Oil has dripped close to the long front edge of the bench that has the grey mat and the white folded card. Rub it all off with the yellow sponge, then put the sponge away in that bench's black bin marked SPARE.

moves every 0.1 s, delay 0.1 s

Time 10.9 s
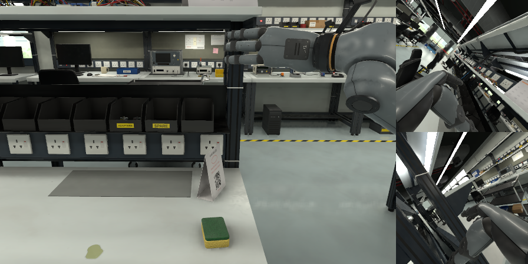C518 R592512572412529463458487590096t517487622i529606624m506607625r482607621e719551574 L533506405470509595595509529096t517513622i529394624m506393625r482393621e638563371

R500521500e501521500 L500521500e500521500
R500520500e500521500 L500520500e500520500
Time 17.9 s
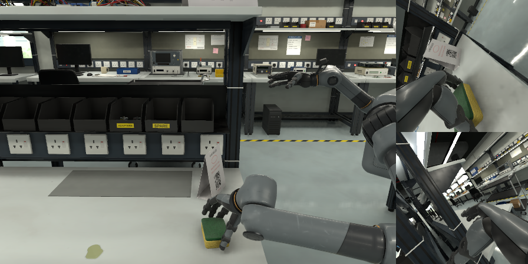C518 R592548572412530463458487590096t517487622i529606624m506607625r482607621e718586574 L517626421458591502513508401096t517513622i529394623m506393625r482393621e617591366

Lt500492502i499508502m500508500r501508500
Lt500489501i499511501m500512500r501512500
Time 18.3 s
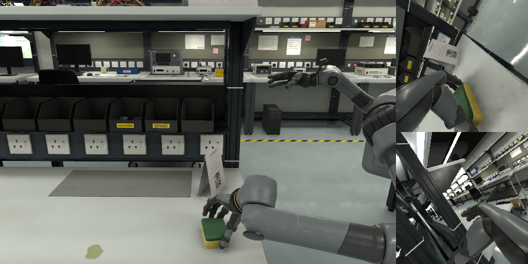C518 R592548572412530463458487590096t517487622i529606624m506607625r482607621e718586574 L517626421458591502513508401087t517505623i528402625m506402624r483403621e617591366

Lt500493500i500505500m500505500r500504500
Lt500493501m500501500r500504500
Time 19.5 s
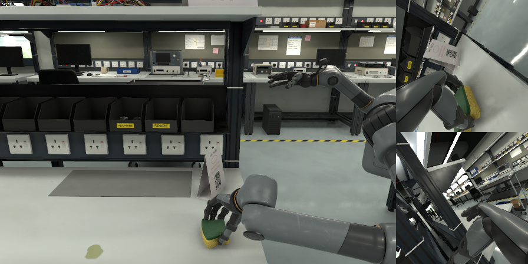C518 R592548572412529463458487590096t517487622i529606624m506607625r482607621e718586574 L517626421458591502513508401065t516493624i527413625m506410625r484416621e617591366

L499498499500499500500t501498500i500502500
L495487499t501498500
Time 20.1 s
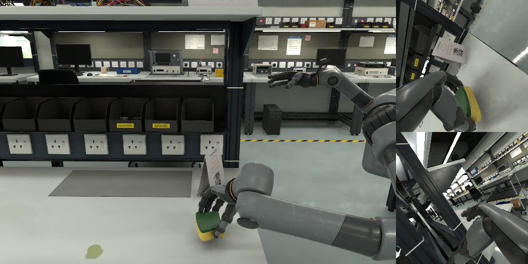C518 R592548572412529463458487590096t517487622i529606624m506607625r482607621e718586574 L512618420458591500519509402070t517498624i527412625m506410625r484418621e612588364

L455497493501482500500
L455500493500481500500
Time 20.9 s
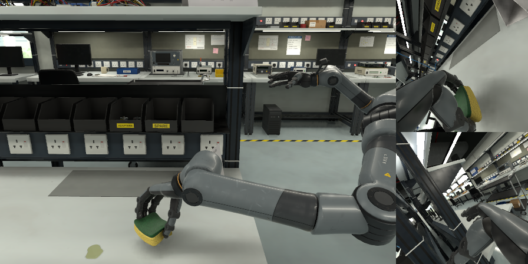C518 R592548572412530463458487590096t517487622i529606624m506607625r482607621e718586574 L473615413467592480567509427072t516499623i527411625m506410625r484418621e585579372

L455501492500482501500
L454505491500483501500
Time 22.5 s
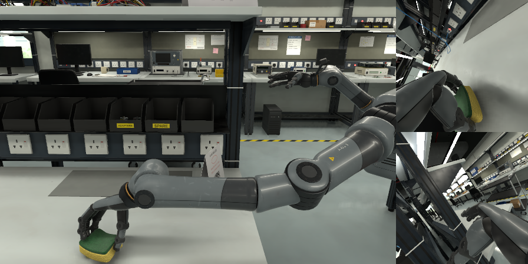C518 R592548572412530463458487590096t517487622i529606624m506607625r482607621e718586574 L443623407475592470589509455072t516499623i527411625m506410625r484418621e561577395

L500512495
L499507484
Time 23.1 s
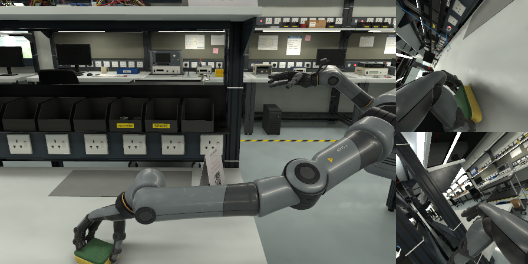C518 R592547572412529463458487590096t517487622i529606624m506607625r482607621e718586574 L440627401475592471589510455072t516499623i527410625m506410625r484418621e559577400

L490501517
L493501524500499500500
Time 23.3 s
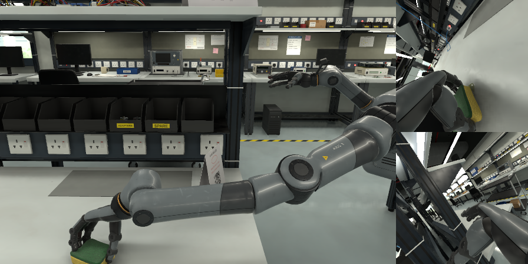C518 R592548572412530463458487590096t517487622i529606624m506607625r482607621e718586574 L438627403475592471589509455072t516499623i527411625m506410625r484418621e557577404

L498501525
L503501522
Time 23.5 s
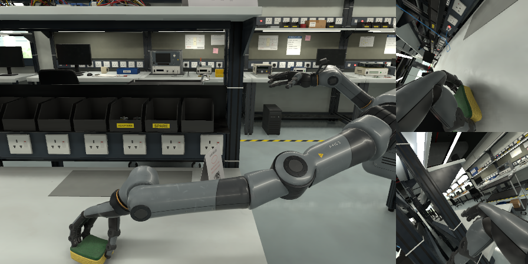C518 R592548572412529463458487590096t517487622i529606624m506607625r482607621e718586574 L437627407476592470589509455072t516499623i527411625m506410625r484418621e556576405

L508501514
L511501504
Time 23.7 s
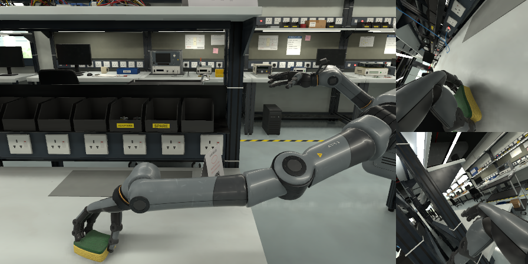C518 R592548572412529463458487590096t517487622i529606624m506607625r482607621e718586574 L438627412475592470589509456072t516499623i527411625m506410625r484418621e556577404

L512501493
L511502483
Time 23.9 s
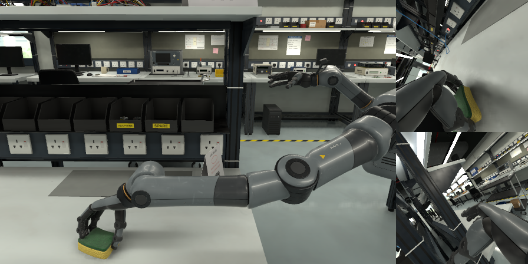C518 R592548572412529463458487590096t517487622i529606624m506607625r482607621e718586574 L440627413475592470589510456072t516499623i527411625m506410625r484417621e558578401

L507502475
L502501472
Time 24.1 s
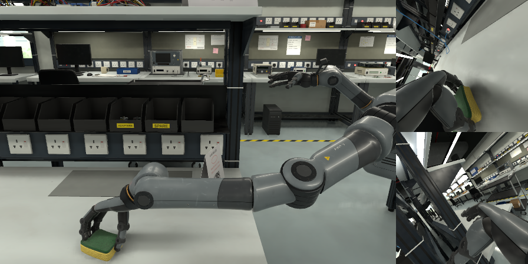C518 R592548572412529463458487590096t517487622i529606624m506607625r482607621e718586574 L442627409475592470589510456072t516499623i527410625m506410625r484417621e561578396

L497502476
L492502484
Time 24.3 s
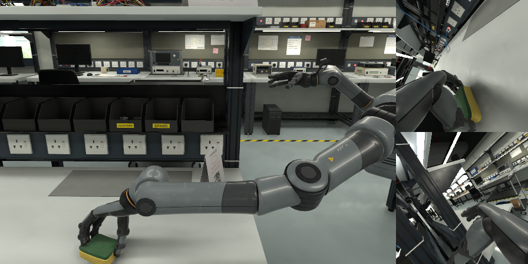C518 R592548572412529463458487590096t517487622i529606624m506607625r482607621e718586574 L442627403475592470589510456072t516499623i527410625m506410625r484417621e561578396

L489502494
L488502505
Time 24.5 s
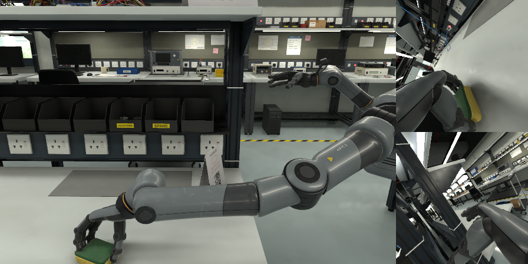C518 R592548572412529463458487590096t517487622i529606624m506607625r482607621e718586574 L441627401475592471589510456072t516499623i527411625m506410625r484417621e560578398

L490501515
L493501523
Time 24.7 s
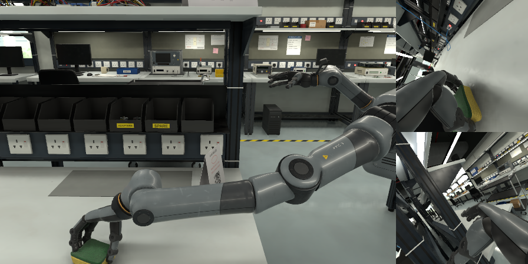C518 R592548572412529463458487590096t517487622i529606624m506607625r482607621e718586574 L439627402476592471589509456072t516499623i527411625m506410625r484418621e558577402

L498501525
R500500500 L503501523
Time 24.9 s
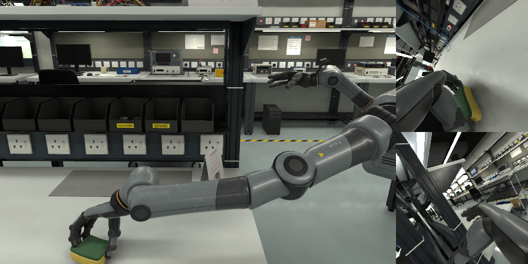C518 R592548572412529463458487590096t517487622i529606624m506607625r482607621e718586574 L437627407476592470589509456072t516499623i527411625m506410625r484417621e556576404

L508502514
L511501504
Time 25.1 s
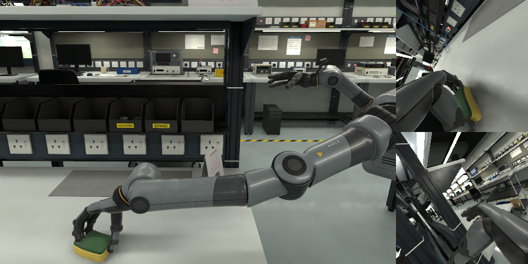C518 R592548572412529463458487590096t517487622i529606624m506607625r482607621e718586574 L438627412475592470589509456072t516499623i527411625m506410625r484417621e556577404

L511501493
L510502482
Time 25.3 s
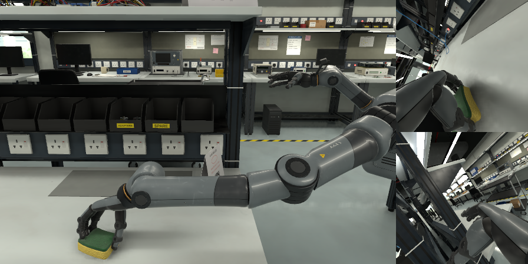C518 R592548572412529463458487590096t517487622i529606624m506607625r482607621e718586574 L440627413475592470589510456072t516499623i527411625m506410625r484417621e558577401

L507502481
L504502489
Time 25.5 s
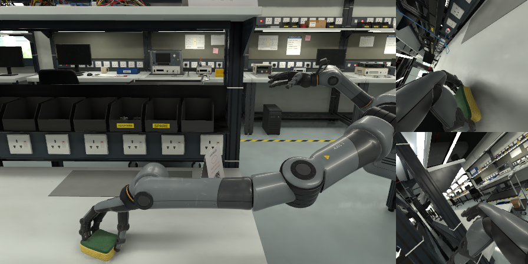C518 R592548572412529463458487590096t517487622i529606624m506607625r482607621e718586574 L442627410475592470589510456072t516499623i527410625m506410625r484417621e560578397

R500500500
hold
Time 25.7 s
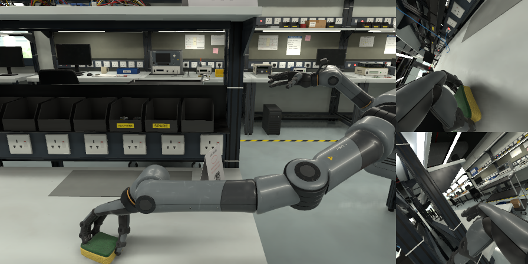C518 R592547572412529463458487590096t517487622i529606624m506607625r482607621e718586574 L443627408475592471589510456072t516499623i527410625m506410625r484417621e561578396

hold
L501488499500501499500
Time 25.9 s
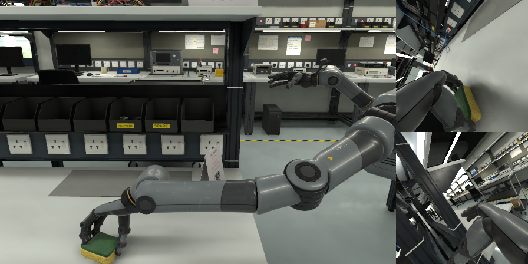C518 R592548572412529463458487590096t517487622i529606624m506607625r482607621e719586574 L443627408475592470589510456072t516499623i527410625m506410625r484417621e561578396

L502473503500503500500
L505461512501507501500
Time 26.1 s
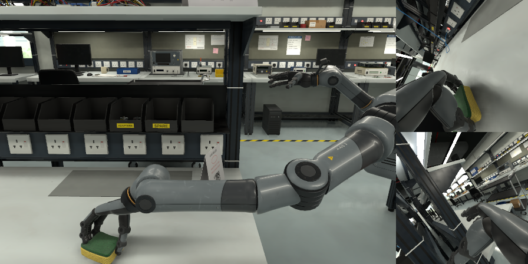C518 R592548572412530463458487590096t517487622i529606624m506607625r482607621e719586574 L443624408475592471589509455072t516499623i527410625m506410625r484418621e562575394

L510457521503510501500
R500500500 L513457527504513500500
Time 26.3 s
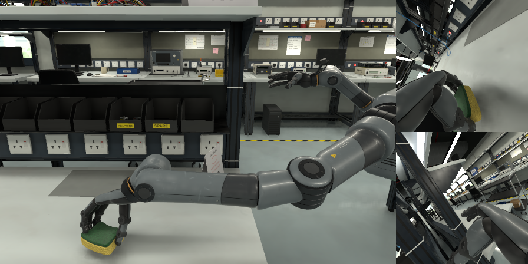C518 R592548572412530463458487590096t517487622i529606624m506607625r482607621e718586574 L444618410473592472587510451072t516499623i527410625m506410625r484418621e562574392

L514459531504516500500
L515463534504517500500
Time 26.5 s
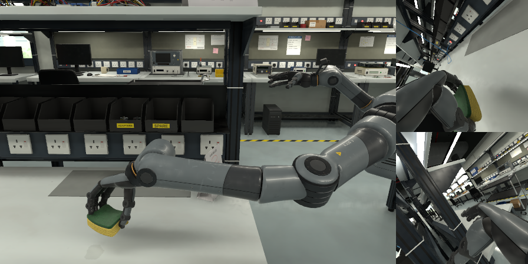C518 R592548572412529463458487590096t517487622i529606624m506607625r482607621e718586574 L447606418470593479580512441072t516499623i527410625m506410625r484418621e564571389

L515464535505518500500
L516465536505519500500
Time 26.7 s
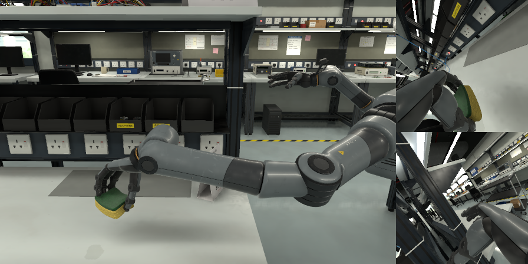C518 R592548572412530463458487590096t517487622i529606624m506607625r482607621e718586574 L450600424468593484574514434072t516499623i527410625m506410625r484418621e564571389

L516465537506519499500
L515466537506519498500e490500515
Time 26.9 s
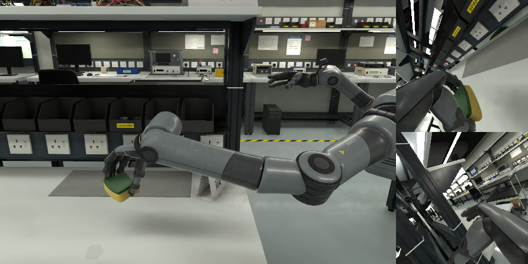C518 R592548572412530463458487590096t517487622i529606624m506607625r482607621e718586574 L454591434466594494561517423072t516499623i527410625m506410625r484418621e562570391

R500500501 L515467538505519498500
L515467538505519497500
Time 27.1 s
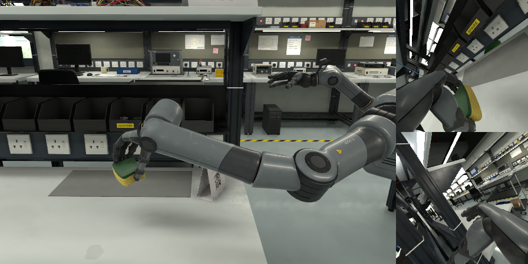C518 R592548572412530463458487590096t517487622i529606624m506607625r482607621e718586574 L457584442467594503550520415072t516499623i527410625m506410625r484418621e560569394

R501500500 L515467538505520497500
L515468538505520497500
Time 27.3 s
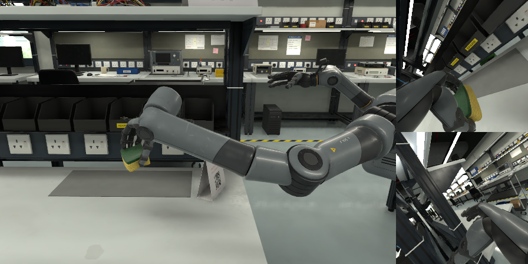C518 R592548572412529463458487590096t517487622i529606624m506607625r482607621e718586574 L461577451470595511537522410072t516499623i527410625m506410625r484418621e556567400

L515469538504520496500
L515469538504519495500
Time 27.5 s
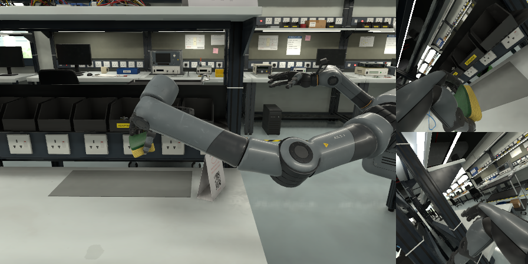C518 R592548572412529463458487590096t517487622i529606624m506607625r482607621e718586574 L463572458473595516527524407072t516499623i527410625m506410625r484418621e555566403

L514471536504518496500
L511476531503516496500
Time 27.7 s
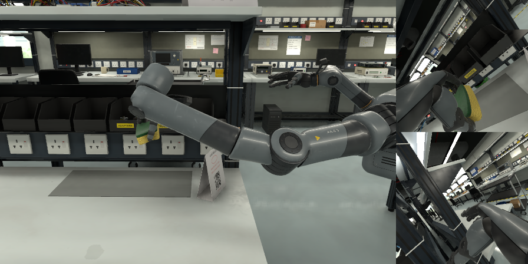C518 R592548572412530463458487590096t517487622i529606624m506607625r482607621e718586574 L468563468481595524511526404072t516499623i527410625m506410625r484418621e550560414

L508482523502512497500
L505490512501506498500
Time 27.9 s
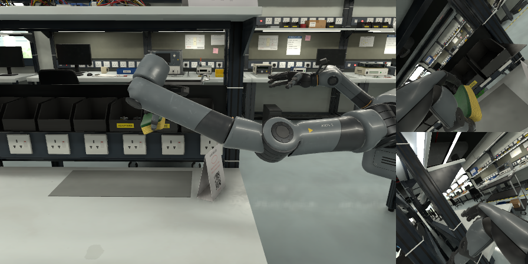C518 R592548572412530463458487590096t517487622i529606624m506607625r482607621e719586574 L470558475487595528500528404072t516499623i527410625m506410625r484418621e548555421

hold
L500499499
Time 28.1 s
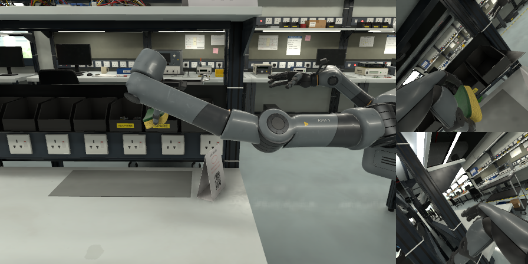C518 R592548572412529463458487590096t517487622i529606624m506607625r482607621e719586574 L471557477489595529497528404072t516499623i527410625m506410625r484418621e548554422

hold
hold
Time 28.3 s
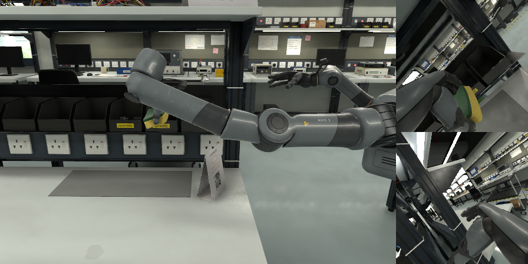C518 R592548572412530463458487590096t517487622i529606624m506607625r482607621e718586574 L471557477489595529498529404072t516499623i527410625m506410625r484418621e548554422

L500499513500500501500
L500499527499500502500
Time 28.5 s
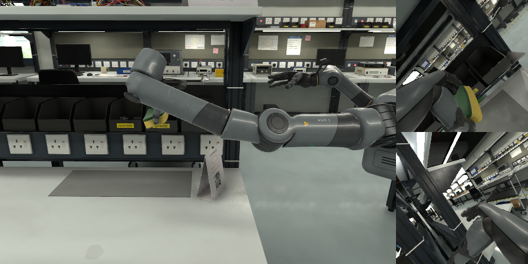C518 R592548572412530463458487590096t517487622i529606624m506607625r482607621e718586574 L471557477489595529498529404072t516499623i527410625m506410625r484418621e548554422

L501499539499499503500
L501498546499498503500
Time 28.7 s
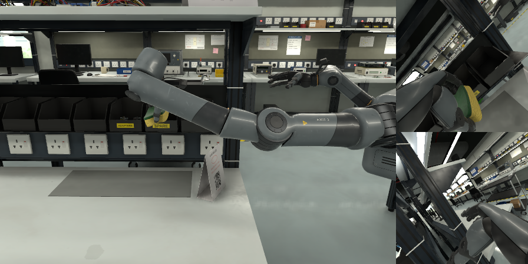C518 R592547571412530463458487590096t517487622i529606624m506607625r482607621e718586574 L471557482487595528497528404072t516499623i527411625m506410625r484418621e547554425

L501497549499499504500
L500497549498499504500
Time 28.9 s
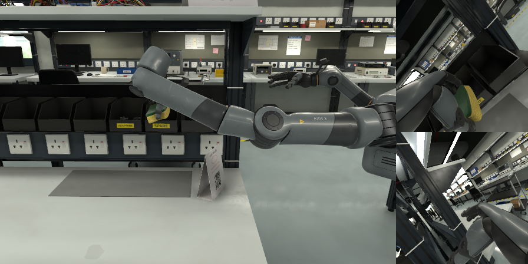C518 R592548572412530463458487590096t517487622i529606624m506607625r482607621e719586574 L471557492485595527498527404072t516499623i527411625m506410625r484418621e547554429

L500499546498499503500
L500503540499499503500
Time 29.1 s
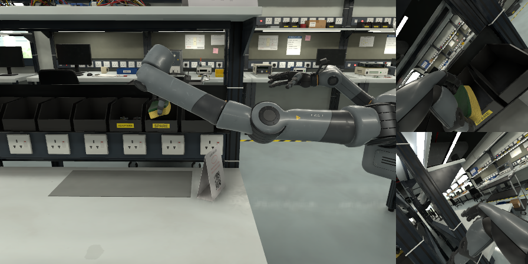C518 R592548572412530463458487590096t517487622i529606624m506607625r482607621e719586574 L471556503482595525498525403072t516499623i527411625m506410625r484418621e546552435

L500511528498499502500
L500519516497499501500
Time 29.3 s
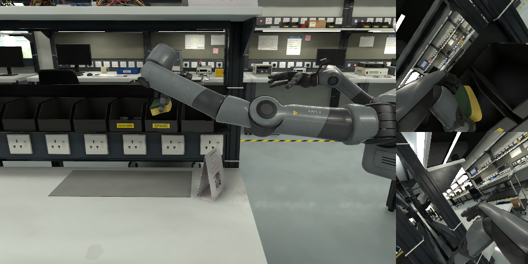C518 R592548572412529463458487590096t517487622i529606624m506607625r482607621e719586574 L471557513480595523498523403072t516499623i527411625m506410625r484418621e547551443

L500523509498499501500
L500525505498500501500
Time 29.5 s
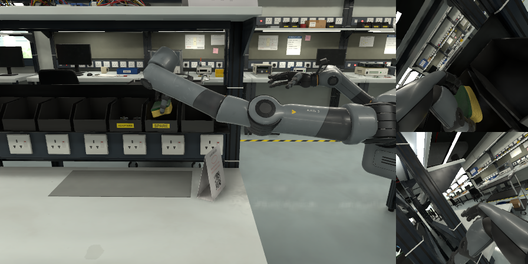C518 R592548572412529463458487590096t517487622i529606624m506607625r482607621e719586574 L471562516479596521499521402072t516499623i527411625m506410625r484418621e547553443

L500523503497500500500
L500519503
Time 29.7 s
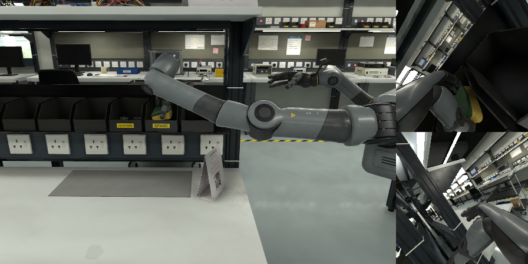C518 R592548572412530463458487590096t517487622i529606624m506607625r482607621e718586574 L471567517479596519498519402072t516499623i527411625m506410625r484418621e547555443

L500511502499500500500
hold
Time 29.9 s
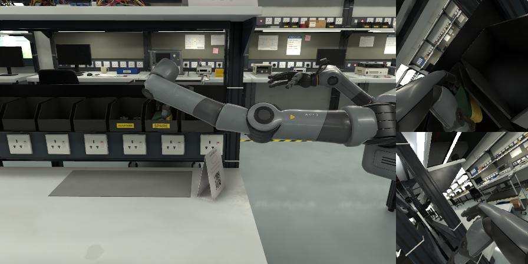C518 R592548572412529463458487590096t517487622i529606624m506607625r482607621e718586574 L471571518479596518499518402072t516499623i527411625m506410625r484418621e547557443

L500500499
hold
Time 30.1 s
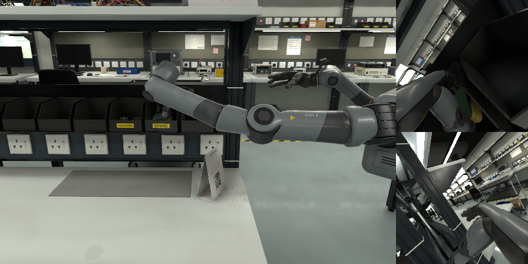C518 R592548572412529463458487590096t517487622i529606624m506607625r482607621e718586574 L471571518479596518499518402072t516499623i527411625m506410625r484418621e547557443

hold
hold
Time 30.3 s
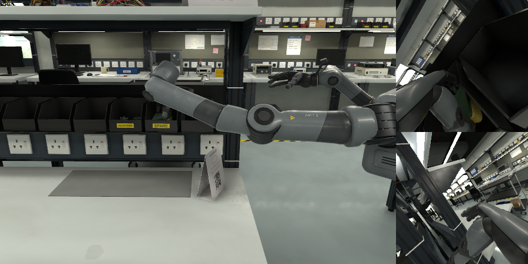C518 R592548572412529463458487590096t517487622i529606624m506607625r482607621e718586574 L471571517479596518499518402072t516499623i527411625m506410625r484418621e547557443

L500500499
hold
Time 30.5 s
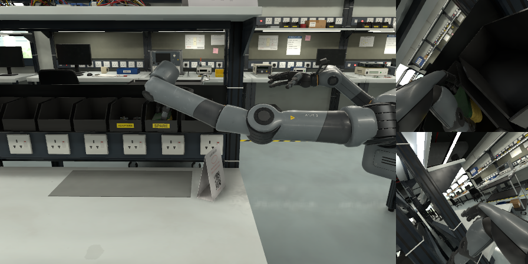C518 R592548572412529463458487590096t517487622i529606624m506607625r482607621e719586574 L471571517479596518499518402072t516499623i527411625m506410625r484418621e547557443

hold
hold
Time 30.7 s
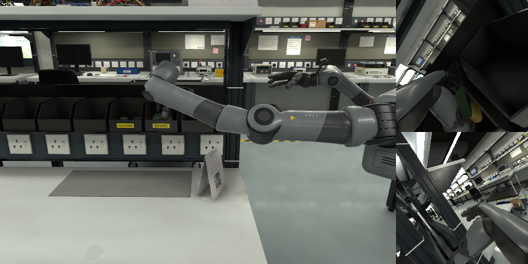C518 R592548572412529463458487590096t517487622i529606624m506607625r482607621e719586574 L471571517479596518499518402072t516499623i527410625m506410625r484418621e547557443

Lt501497501i500501500m500501500r500498500
Lt501504501i501494501m500493501r499490501
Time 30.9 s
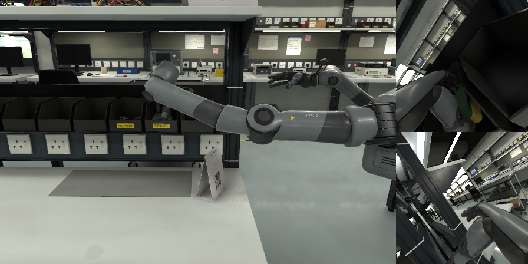C518 R592548572412530463458487590096t517487622i529606624m506607625r482607621e719586574 L471571517479596518499518402072t516499623i527410625m506410625r484418621e547557443

Lt501511500i501488500m500486500r498482501
Lt500512499i501487499m500485500r498481500
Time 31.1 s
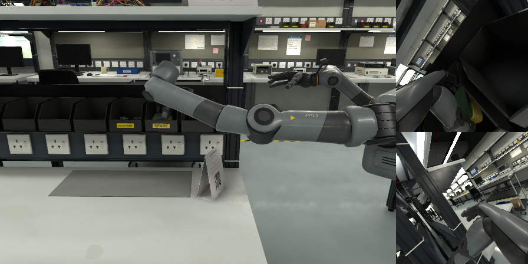C518 R592548572412530463458487590096t517487622i529606624m506607625r482607621e719586574 L471571517479596518499518402076t517501623i528408625m506408625r484415621e547557443

Lt500510498i501489498m500488499
Lt500505498i501495498m500495499r499492499
